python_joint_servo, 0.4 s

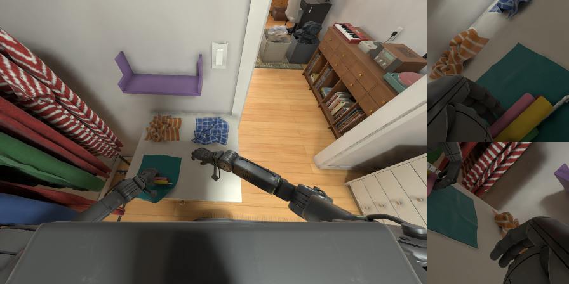R joints 23 20 -62 89 40 -26 -13, 434 88 887, 16 30 -94, 44 83 34, 30, tips 13 18 104, 18 61 105, 3 61 105, -11 61 103, -23 62 91. L joints -22 51 -23 114 5 -40 46, 348 293 850, 1 0 -100, -99 10 -1, 28, tips 13 -19 105, 18 -60 105, 3 -59 105, -10 -59 102, -23 -55 92. Torso joints 887. Base. Head 0 57. Camera 130 18 1547, 54 -1 -84, 0 -100 1
right.servo_j([0.394, 0.354, -1.089, 1.555, 0.705, -0.456, -0.226])
right.gripper.move(0.030)
right.move_thumb(0.013, 0.018, 0.104)
right.move_index(0.018, 0.061, 0.105)
right.move_middle(0.003, 0.061, 0.105)
right.move_ring(-0.011, 0.061, 0.103)
right.move_little(-0.023, 0.062, 0.091)
left.servo_j([-0.390, 0.892, -0.400, 1.985, 0.084, -0.694, 0.799])
left.gripper.move(0.028)
left.move_thumb(0.013, -0.019, 0.105)
left.move_index(0.018, -0.060, 0.105)
left.move_middle(0.003, -0.059, 0.105)
left.move_ring(-0.010, -0.059, 0.102)
left.move_little(-0.023, -0.055, 0.092)
torso.move(0.887)
base.move(0.000, 0.000, 0.000)
head.move(0.001, 1.000)

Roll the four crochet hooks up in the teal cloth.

right.servo_j([0.395, 0.354, -1.090, 1.554, 0.706, -0.456, -0.227])
right.gripper.move(0.031)
right.move_thumb(0.013, 0.018, 0.105)
right.move_little(-0.023, 0.063, 0.091)
left.servo_j([-0.384, 0.881, -0.406, 1.975, 0.078, -0.691, 0.795])
left.gripper.move(0.013)
left.move_thumb(0.014, -0.031, 0.102)
left.move_index(0.018, -0.053, 0.104)
left.move_middle(0.003, -0.056, 0.104)
left.move_ring(-0.011, -0.058, 0.102)
